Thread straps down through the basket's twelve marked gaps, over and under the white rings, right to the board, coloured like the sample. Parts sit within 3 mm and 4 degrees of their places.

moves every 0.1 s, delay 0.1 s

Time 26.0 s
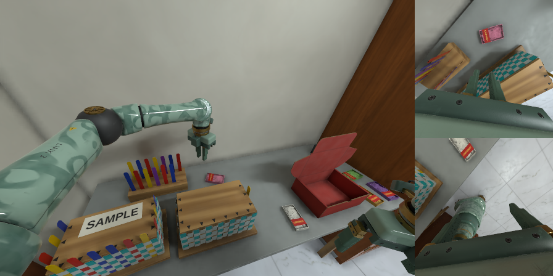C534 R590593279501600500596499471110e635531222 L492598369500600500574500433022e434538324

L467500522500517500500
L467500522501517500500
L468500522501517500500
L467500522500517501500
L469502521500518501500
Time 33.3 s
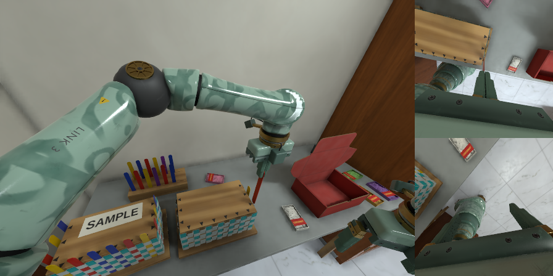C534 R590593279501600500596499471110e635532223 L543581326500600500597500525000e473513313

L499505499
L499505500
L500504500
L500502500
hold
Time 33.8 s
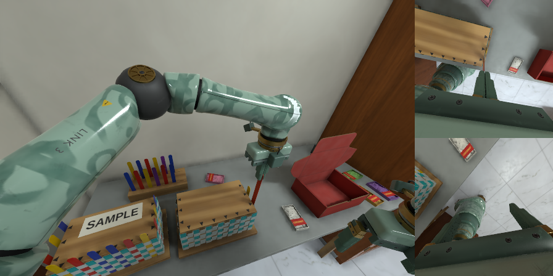C534 R590593279501600500596499471110e635532223 L543584326500600500597500525000e473515314

hold
L500511499
L500524499
L499537500
L499545500
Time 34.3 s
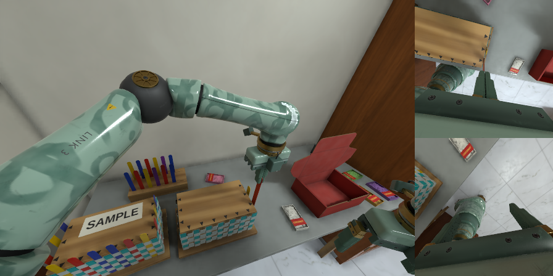C534 R590593279501600500596499471110e635532223 L543591326500600500597500525000e473520315

L499546499
L500540499
L500528499
L499517500
L499509500
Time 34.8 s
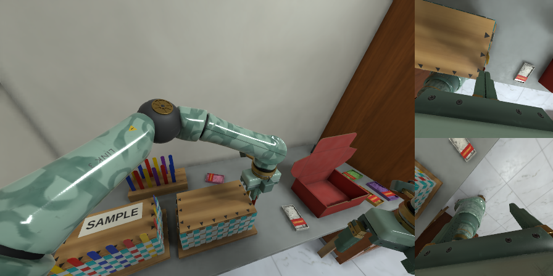C534 R590593279501600500596499471110e635531223 L543611326500600500597500525000e475531317

L499504500
L500501500
hold
hold
L499501500500500500522
L499500500
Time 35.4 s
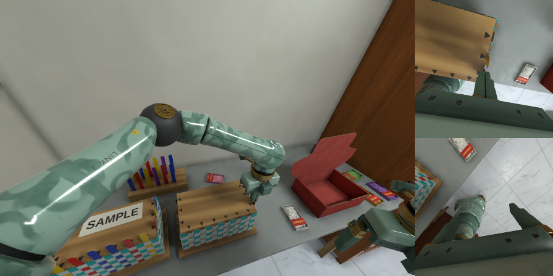C534 R590593279501600500596499471110e635532223 L543613326500600500597500525005e476532317

L500497500
L500493499
L500486499
L499478500500502500500e499483498
L495469502500508500500e491480500
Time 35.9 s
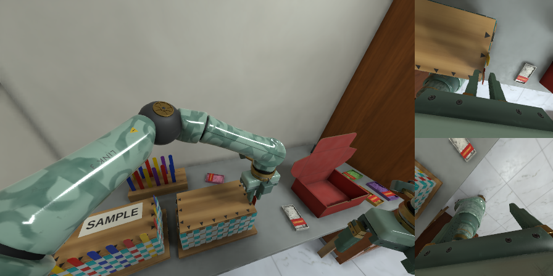C534 R590593279501600500596499471110e635532223 L543609326500600500597500525022e475528317

L490465505500514500500e486481502
L480473510500517500500e478487506
L471484514500518500500e470493509
L465494517500518501500e466500510
L463497519500517501500e463505510
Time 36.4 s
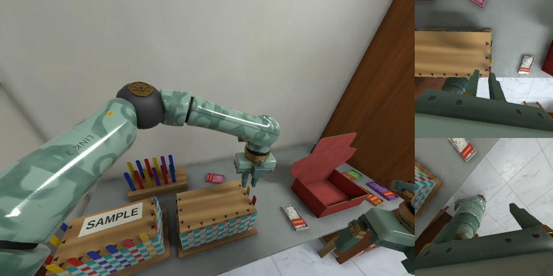C534 R590593279501600500596499471110e635531222 L533596331501600500600499497022e462522320

L462500518500517500500e464507509
L462501518499517500500
L463500519500517501500
L463500518500517501500
L463500518500517500500
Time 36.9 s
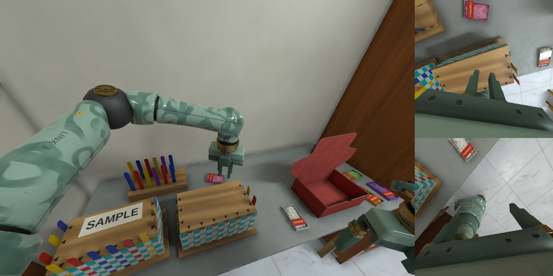C534 R590593279501600500596499471110e635532222 L513596341500600500594500466022e442526323

L463500518500517500500
L463499518500517501500
L463499518500517501500
L463500518500517500500
L462500519500518500500
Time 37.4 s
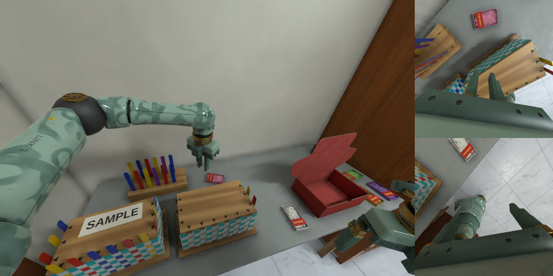C534 R590593279500600500596500471110e635532222 L493596351500600500578500438022e425530322

L462500518500518501500
L463500518500517501500
L463500519500517500500
L463500519500517500500
L463502518500517501500
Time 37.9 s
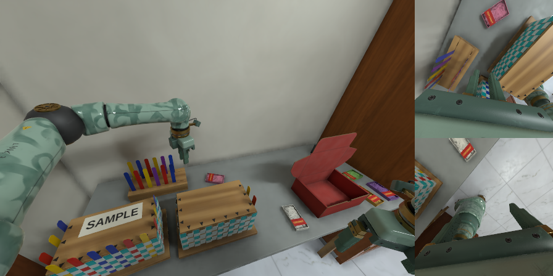C534 R590593279500600500596499471110e635532223 L473596362501600500554499416022e413535319

L466505516500517500500
L475515512500518500500
L485523507501516500500
L493520503501510500500
L498512501
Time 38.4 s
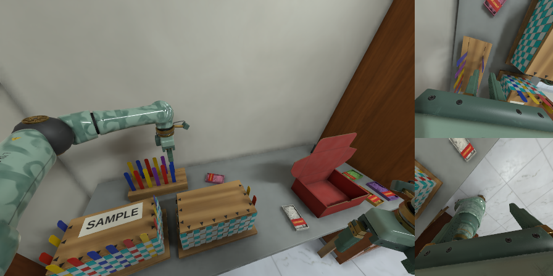C534 R590593279501600500596499471110e635531222 L459604368500600500526500403022e408541317

L500506500
L501503499
hold
L500500499
hold
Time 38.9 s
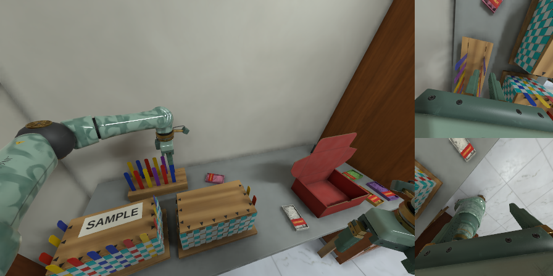C534 R590593279501600500596499471110e635531223 L459606368501600500525500403022e408542317

hold
L500506500
L501513500
L501517500
L500517500
L500514499
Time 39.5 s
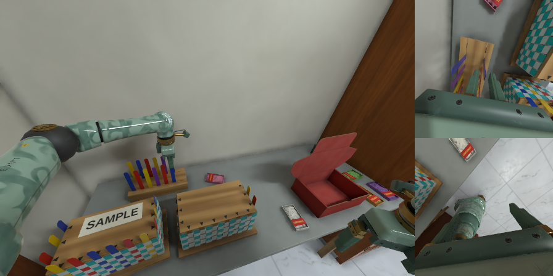C534 R590593279501600500596499471110e635531223 L460613368501600500525500403022e409546317

L500508499
L500503500
hold
hold
L500499499500500501478
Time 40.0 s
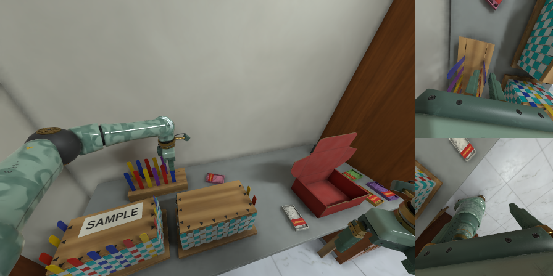C534 R590593279501600500596499471110e635531223 L460615369501600500525500403022e409547317

hold
L500500499500500500500
hold
hold
hold
L500489500
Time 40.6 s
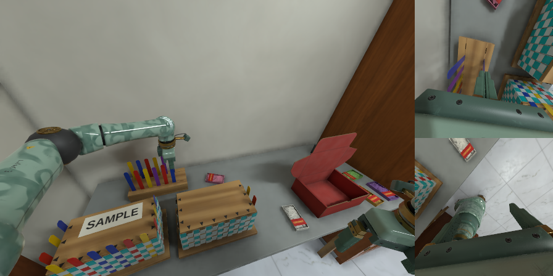C534 R590593279501600500596499471110e635532223 L460615368500600500525500403000e410547317

L500476500500499500500e498485500
L500462500500497500500
L501455499500494500500
L505456498500488500500
L511461497500484500500
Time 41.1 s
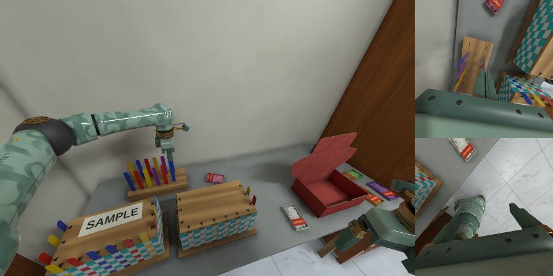C534 R590593279501600500596499471110e635531223 L460598368500600501532501405000e409536317

L520469494499482500500
L527475492499481500500
L533482491500482500500
L536487490500482500500
L537490489500482500500
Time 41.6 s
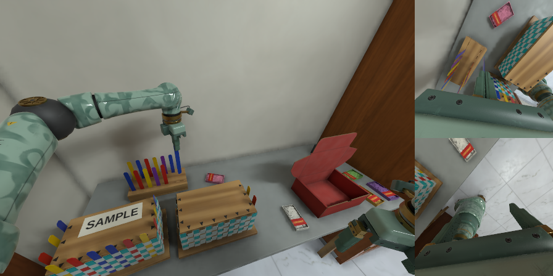C534 R590593279501600500596499471110e635531223 L473584365500600500561500421000e418527319

L537490489500481500500
L537490489500481499500
L536489489500482499500
L536489489500482500500
L537489489500482500500
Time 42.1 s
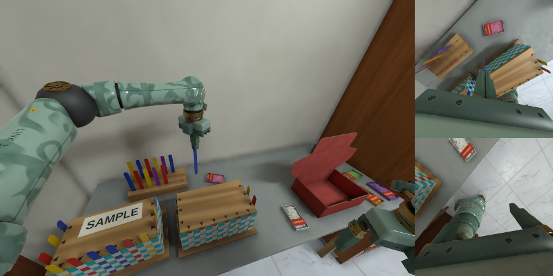C534 R590593279501600500596499471110e635531222 L493579359500600500584500447000e433520321

L537490489501482500500
L537490489501482499500e533485497
L536490489500482499500
L536490489500482500500
L537492489500482500500
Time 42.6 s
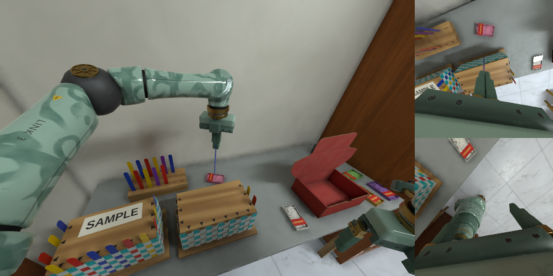C534 R590593279501600500596499471110e635531223 L513574353500600500598500478000e451514319

L538493489500482500500
L538495489501482499500e534503494
L536497489501482499500e531509495
L530505491500481500500e527513495
L523512493500483500500e520515497
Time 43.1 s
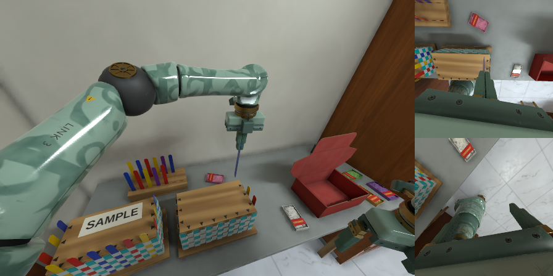C534 R590593279501600500596499471110e635531223 L533571347500600500599500512000e469516316

L513515496500490499500e509514501
L503514499500496499500e500510503
L499509500e498507504
L499505500
L500502500
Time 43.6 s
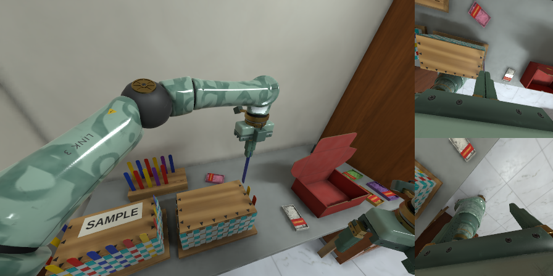C534 R590593279501600500596499471110e635531222 L538578346500600499597500526000e471521317

hold
hold
hold
L500501499
L501503498
L501504498
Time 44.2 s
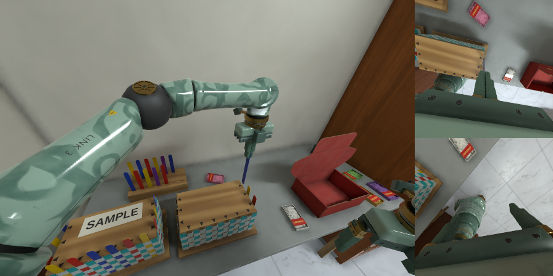C534 R590593279501600500596499471110e635531222 L538579346500600500597500526000e471522317

L500505499
L499505499
L499505499
L499505499
L499505500
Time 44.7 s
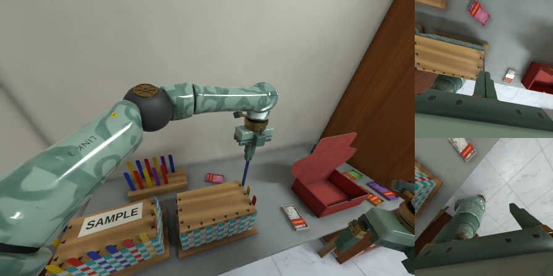C534 R590593279501600500596499471110e635531222 L538582345500600500597500526000e471523317

L499505500
L499504500
L500502499
L500500499
hold
hold
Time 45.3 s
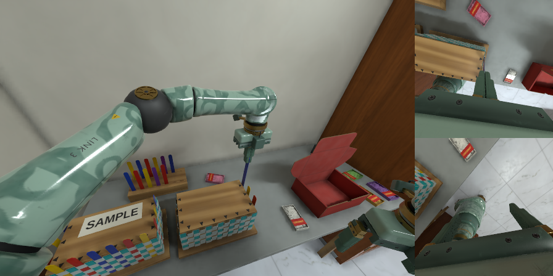C534 R590593279501600500596499471110e635531223 L538584345500600500597500526000e471524318

L500511500
L500523500
L499537499
L499545499
L500546500
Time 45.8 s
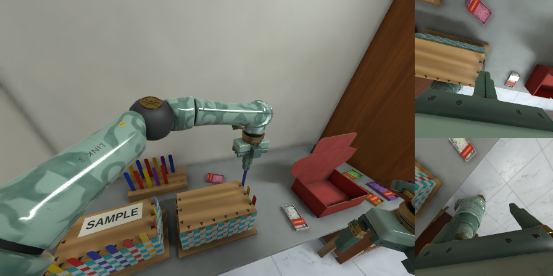C534 R590593279501600500596499471110e635531222 L538599345500600499597500526000e471532319

L500540500
L499528499
L499517499501500500500
L500509499
hold
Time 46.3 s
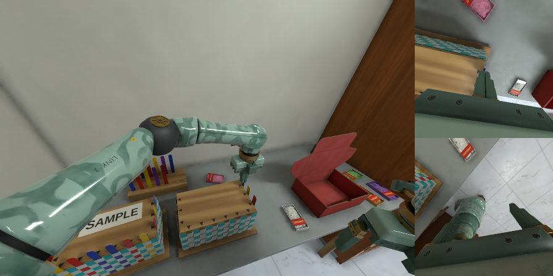C534 R590593279501600500596499471110e635531223 L538613346501600500597499526000e472540319

L500502500
hold
L499502500
hold
L499502500500500500522
L500501500
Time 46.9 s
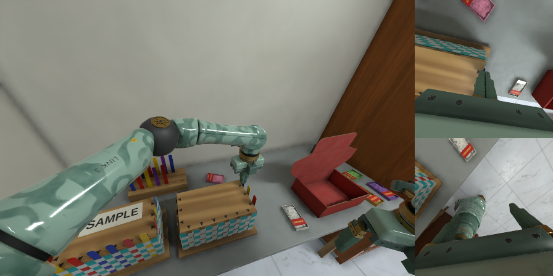C534 R590593279501600500596499471110e635531223 L538613346501600500597500526012e472541319

L500500500
L500496499
L500493499
L500486500500501500500
L499478500500502500500
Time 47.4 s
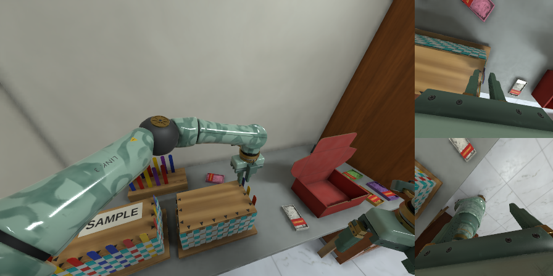C534 R590593279501600500596499471110e635531222 L538610346500600500597500525022e472539319

L495470502500508500500
L490466504500514500500e489478502
L480473508500517500500e481483505
L471484513500517501500
L465494516500517501500
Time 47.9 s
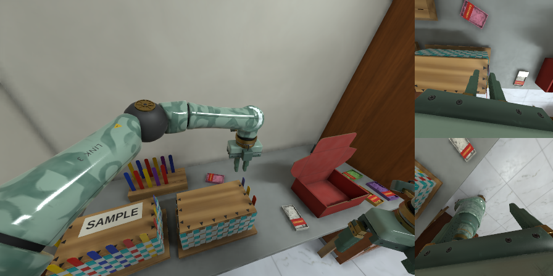C534 R590593279501600500596499471110e635532223 L530597349500600500600500501022e463531322

L464498517499518500500
L463500517499518500500
L463500517500517500500
L463499516500517500500
L463499517500517501500
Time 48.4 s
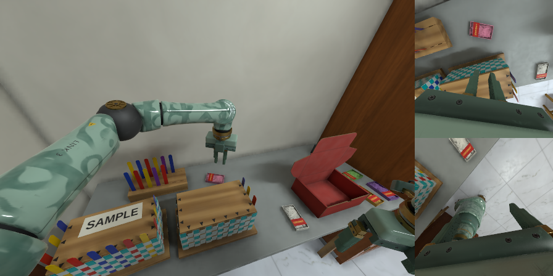C534 R590593279500600500596499471110e635531222 L510596359501600500595499469022e446534324

L463500517500517501500
L463500517500517500500
L463500517500517500500
L463500516500517500500
L463500516500517500500
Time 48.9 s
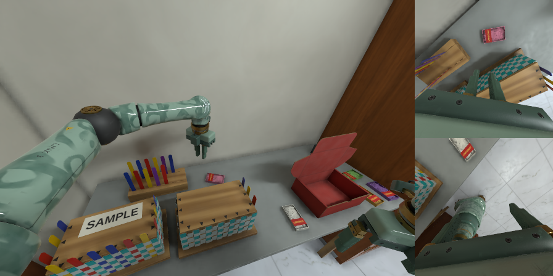C534 R590593279501600500596499471110e635531222 L491596368501600500580499440022e432537324

L463499517500517501500
L463500517500517501500
L463500517500517500500
L464499517500518500500
L463500517500518500500
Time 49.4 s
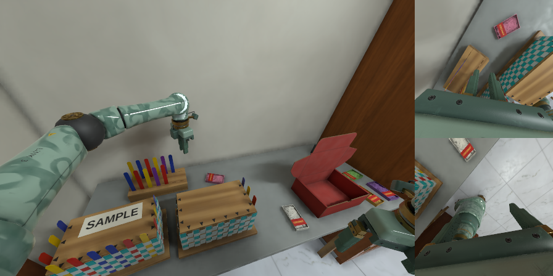C534 R590593279501600500596499471110e635531222 L471596377500600500557499418022e423540322

L464502516500517500500
L466506515501517501500
L475515512501517501500
L485522507500516500500
L494520503500510500500
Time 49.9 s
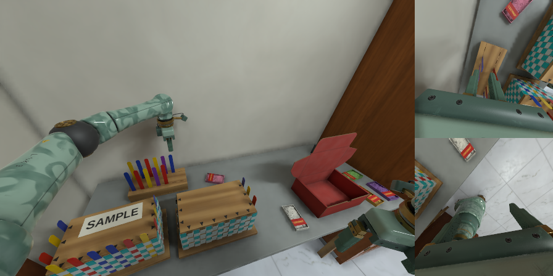C534 R590593279501600500596499471110e635531222 L456602385500600500528499404022e420546321

L498513501
L500506499
L500502499
hold
hold
L501506500
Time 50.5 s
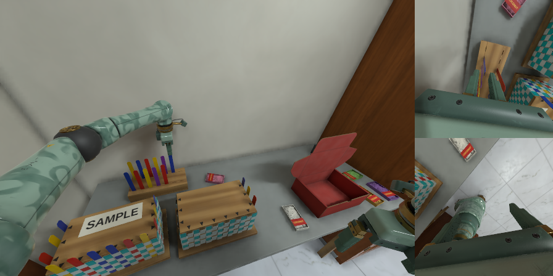C534 R590593279501600500596499471110e635531222 L455606385500600500526500403022e420548321

L502513499500501500500
L502518499e502505500
L500518500
L499513500
L500508499
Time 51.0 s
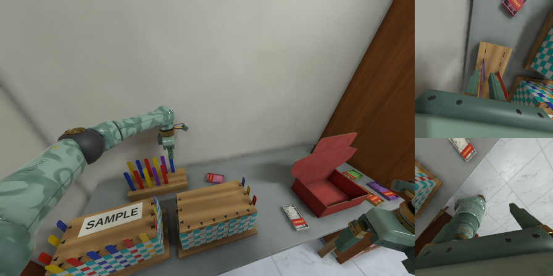C534 R590593279501600500596499471110e635531222 L456613385500600500525500403022e421550321

L501503499
hold
L500500500
L499500500500500500478
hold
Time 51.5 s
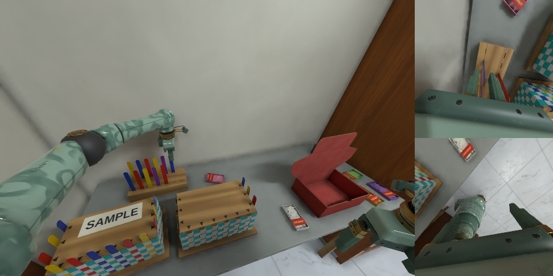C534 R590593279501600500596499471110e635531222 L456615385500600500525500403022e422551321

hold
hold
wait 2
L500489499
L500477499
L501463499
